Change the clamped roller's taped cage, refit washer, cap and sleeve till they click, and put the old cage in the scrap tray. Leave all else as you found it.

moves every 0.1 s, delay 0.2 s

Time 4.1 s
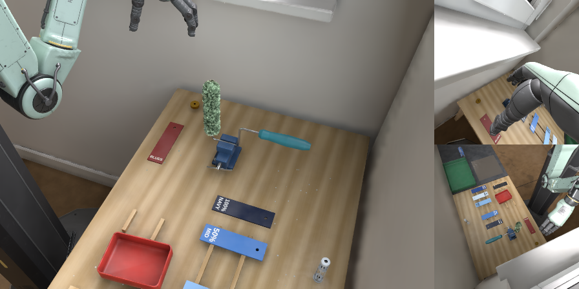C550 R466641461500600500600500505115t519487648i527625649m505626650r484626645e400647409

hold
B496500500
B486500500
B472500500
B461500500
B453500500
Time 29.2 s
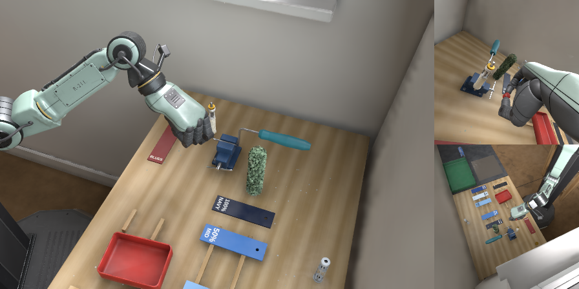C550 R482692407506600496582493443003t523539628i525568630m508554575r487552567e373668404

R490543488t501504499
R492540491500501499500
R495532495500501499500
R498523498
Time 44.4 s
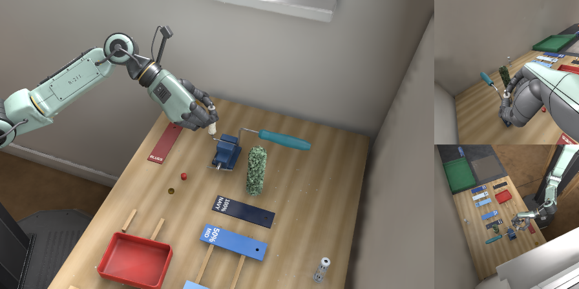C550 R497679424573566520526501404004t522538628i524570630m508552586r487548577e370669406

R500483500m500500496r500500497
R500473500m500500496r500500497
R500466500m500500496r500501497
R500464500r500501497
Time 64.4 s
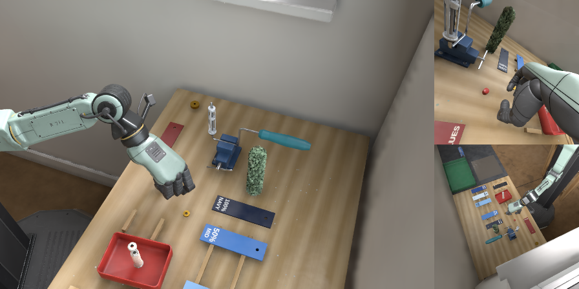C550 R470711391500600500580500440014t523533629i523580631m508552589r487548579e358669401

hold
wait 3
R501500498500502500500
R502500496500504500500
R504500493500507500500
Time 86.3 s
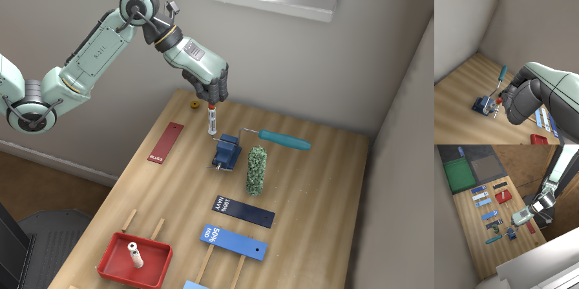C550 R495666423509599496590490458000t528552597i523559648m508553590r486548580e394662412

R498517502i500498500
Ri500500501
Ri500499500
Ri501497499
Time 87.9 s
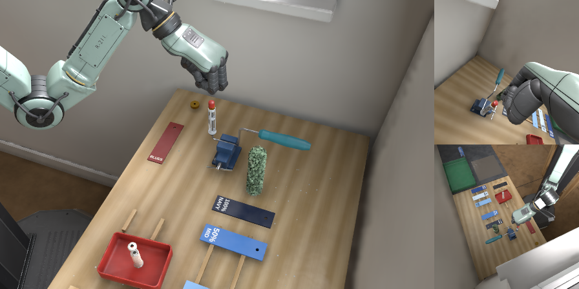C550 R495658423508600496590491458000t528553596i523557649m508553590r486548580e399660414

Rt500501503i499506502
Rt499500517i498522505m499501513
Rt496481543i499541505m498516539
Rt493448548i504554500m499551555
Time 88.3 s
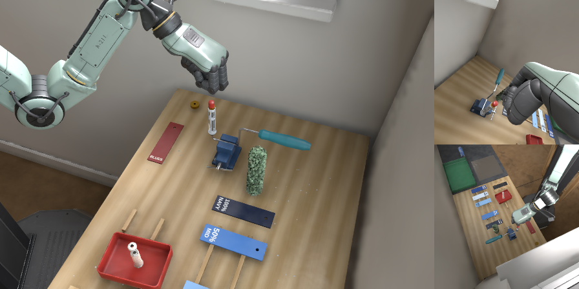C550 R495658423508600496590491458000t528553598i523560650m508552590r486548580e399660414

Rt493437531i507541497m501567543
Rt496454509i507529495m502554520
Rt499479498i505515496m502529503
Rt500493498i503510497
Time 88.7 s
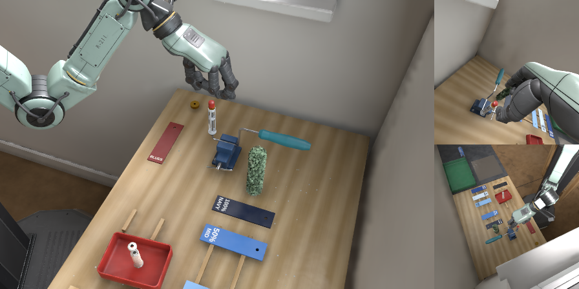C550 R495658423508600496590491458092t520499650i527612653m507608650r486548580e399660414

Rt500497499
R500500499t500506501i501501499m500498499
R500500497501501499500t500510501i501497499m500494499
R502501495503503498500t500513501i500494499m500491500
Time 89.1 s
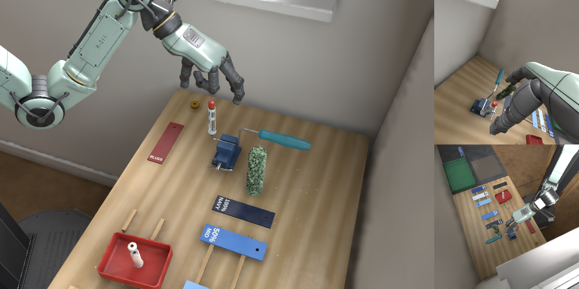C550 R495658423508600496590491458115t520487647i530621651m508625650r486548580e399660414

R504501491505505498500t500511500i500493499m500490500
R506501487508507497500t500511500i500492499m500490500
R507502483510509496500t500511500i500491500m500489500
R507503481511510495500t500511500i500490500m500489500
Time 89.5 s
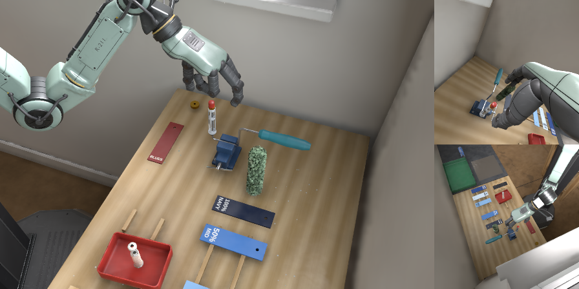C550 R496659420511599501588491453092t520503649i530613650m508615650r486548580e399661412

R508504481511510494500t500511500i500489500m500489500
R508505481511511493500t500504500i500489500m500489500
R508505481511511492500t500503500i500495500m500495500
R508505482511511492500t500502500i500496500m500495500
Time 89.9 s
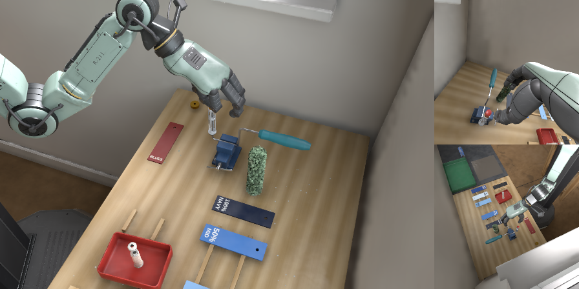C550 R500660413520597516579494439065t520516649i531600650m508601650r486548580e396662407

R508506482510511492500t500504500i500497500m500498500r500500499
R508507483510510491500t501518498i499490499m500490499r500500497
R507508483509510490500t500501500i500499500m500499500r501500500
R507508483509511490500r500500501
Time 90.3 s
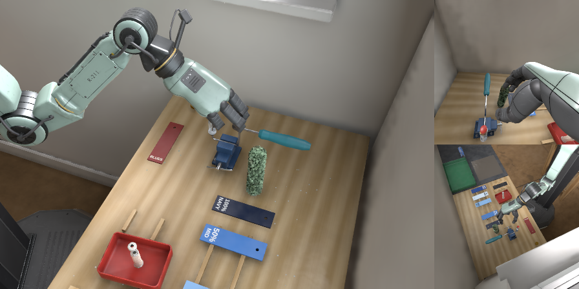C550 R505662405535590527567496426056t520519649i530594650m508595650r486549579e391664403

R508508483509511490500t499491501
R508508484508510490500
R508509484507510489500
R508508485507510489500
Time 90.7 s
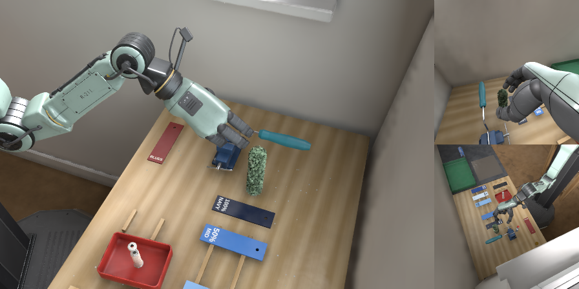C550 R509665398552579532554498416055t520519649i530593650m508594650r487549580e384666401

R506507486506509490500
R505506489504508492500
R504504493503505494500
R503502496502503496500
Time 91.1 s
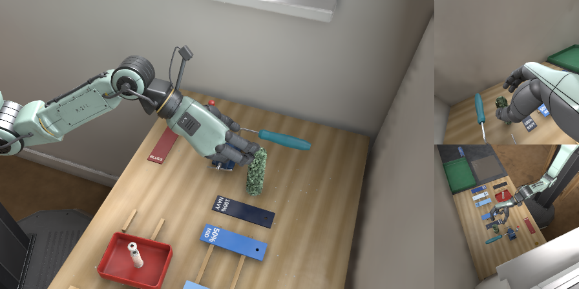C550 R513668391568567531542500409056t519519649i530593650m508594650r486549580e379667401

R501501498
hold
hold
R502503501
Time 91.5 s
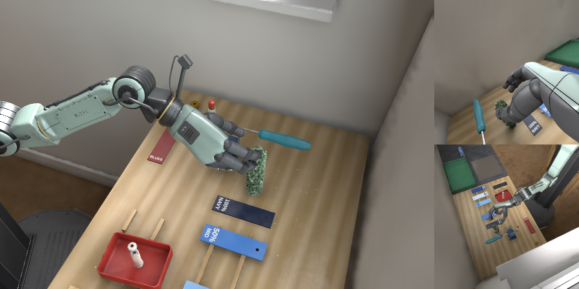C550 R514669390572563530538500407056t519519649i530593650m508594650r486549580e378667401

R504508502
R507515503
R510521503
R511523504
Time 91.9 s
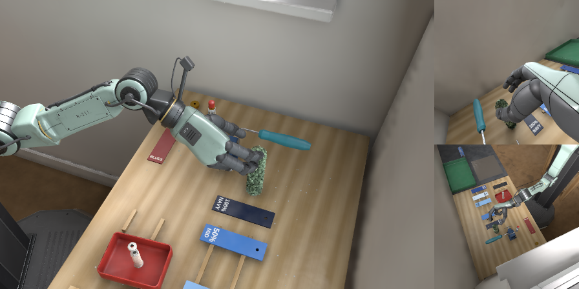C550 R516672390572563530538500407056t519519649i530593650m508594650r486549580e379667401

R510522504
R507517503
R505511502
R502505501
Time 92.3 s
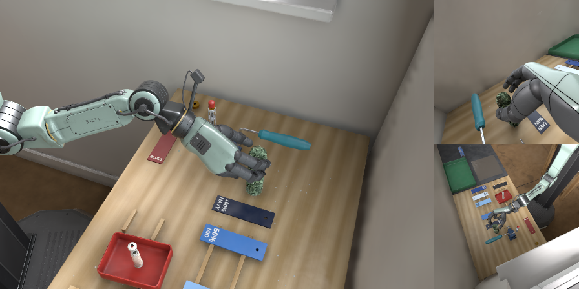C550 R520681392572563530538500408056t519519649i530593650m508594650r486549580e380667401

hold
hold
Rt500506500i500497500m500497500
Rt500507500i500495500m500495500
Ri500495500
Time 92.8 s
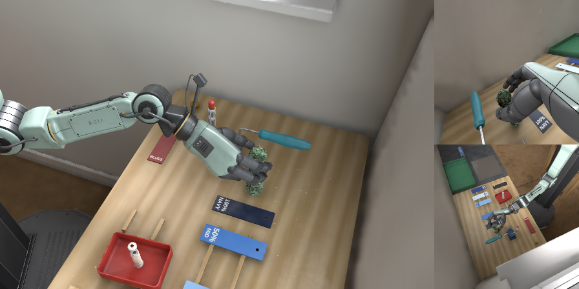C550 R521683392572563530538500407054t519520649i530593650m508593650r486549580e381667401

Rt500505500i500495500m500495500
Rt500504500i500495500m500496500
Rt500504500i500495500m500496500
Rt500504500i500495500m500496500
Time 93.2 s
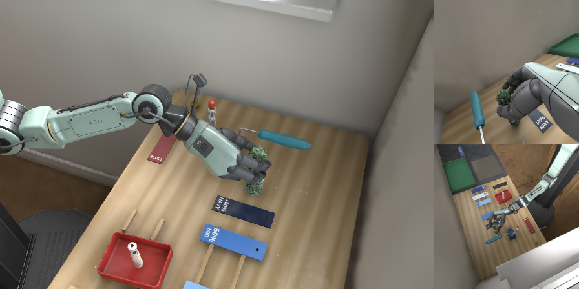C550 R521683392572563530538500407040t520527649i530586650m508587650r486549580e381667401

Rt500504500i500495500m500496500
Rt500501500i500495500m500496500
Rt500499500i500500499m500496501
Rm500495500
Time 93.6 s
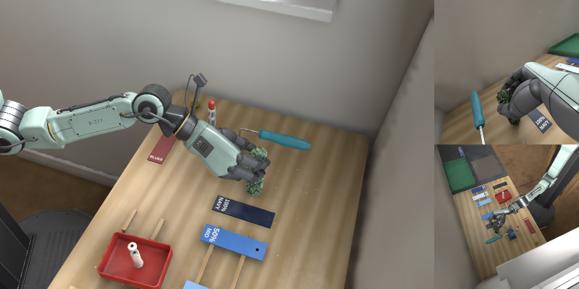C550 R521683392572563530538500407033t520529649i531581650m508582650r486549580e381667401

Rt500503499i500498500m501500500
Rt500511498i500494500m500498499r500500499
Rt501518496i499491499m500495498r500500496
Rt502520495i499490497m499492496
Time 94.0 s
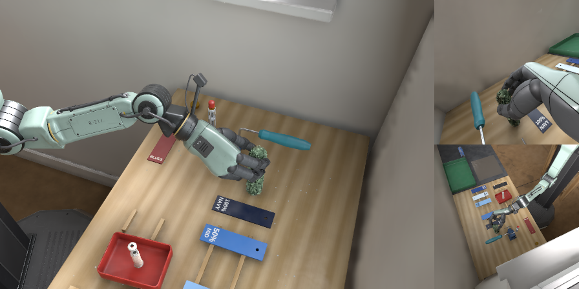C550 R521683392572563530538500407033t519529649i531581650m508581650r486549580e381667401

Rr500500496
R500497500i499490498m500491497r500500497
R500492500i499490498r500500497
R499481501r500501497
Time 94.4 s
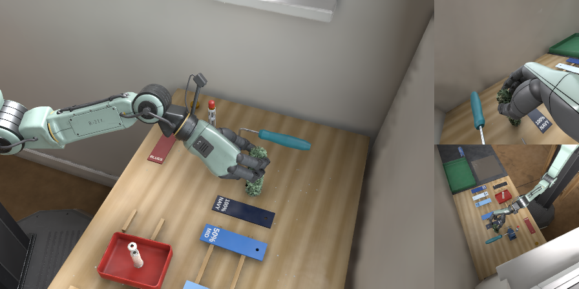C550 R521682392572563530538500407030t519531649i531580650m508581649r486549575e381667401

R497470503
R494461508500501500500r500501497
R488455515500502500500
R484453520500502500500r500501497
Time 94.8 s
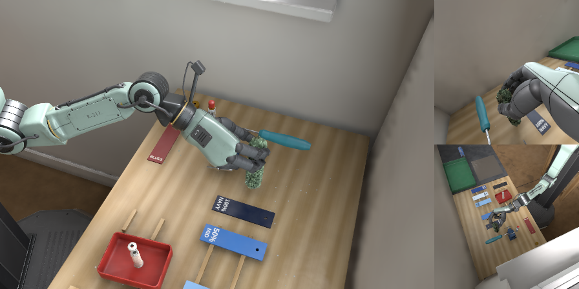C550 R519670394572563529537500407030t519531649i531580650m509581650r486550571e383666402

R482454522500502500500
R481456523500503500500
R480457525500503499500r500501499
R478459528500503500500
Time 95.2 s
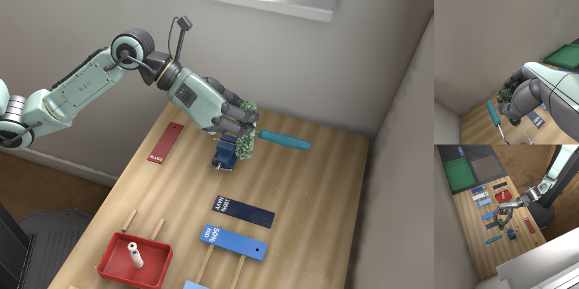C550 R511650403574562526533500406030t519531649i531580650m509581650r486551568e386666405

R475463531500503501500
R475469531500503500500
R475478530500503501500
R479486525500502501500
